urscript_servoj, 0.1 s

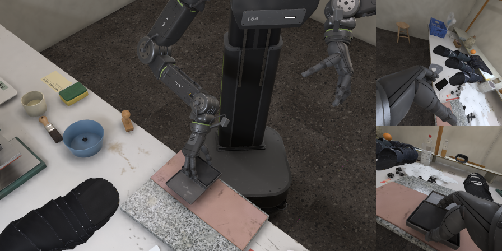R joints -6 36 -28 114 -13 -63 101, 457 -240 69, 37 26 -89, 69 -72 7, 63, tips 12 3 105, 20 75 106, 5 81 106, -8 36 47, -18 35 42. L joints 120 38 -108 128 -121 68 -2, 508 37 448, 47 -71 -52, -61 -69 39, 81, tips 13 10 103, 18 -89 104, 3 -90 105, -11 -90 102, -24 -88 86. Torso joints 778. Camera 1204 -304 1108, -67 2 -74, 4 100 -1
servoj([-0.0960, 0.6354, -0.4850, 1.9863, -0.2333, -1.1070, 1.7549]) # right
rq_move(56) # right
set_thumb([0.012, 0.003, 0.105]) # right
set_index([0.020, 0.075, 0.106]) # right
set_middle([0.005, 0.081, 0.106]) # right
set_ring([-0.008, 0.036, 0.047]) # right
set_little([-0.018, 0.035, 0.042]) # right
servoj([2.1024, 0.6695, -1.8763, 2.2321, -2.1064, 1.1955, -0.0406]) # left
rq_move(0) # left
set_thumb([0.013, 0.010, 0.103]) # left
set_index([0.018, -0.089, 0.104]) # left
set_middle([0.003, -0.090, 0.105]) # left
set_ring([-0.011, -0.090, 0.102]) # left
set_little([-0.024, -0.088, 0.086]) # left
set_torso([0.778])

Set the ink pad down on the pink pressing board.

servoj([-0.1092, 0.6287, -0.4868, 1.9510, -0.2529, -1.0534, 1.7724]) # right
rq_move(105) # right
set_thumb([0.015, 0.050, 0.093]) # right
set_index([0.018, 0.054, 0.105]) # right
set_middle([0.005, 0.052, 0.100]) # right
set_little([-0.018, 0.035, 0.043]) # right
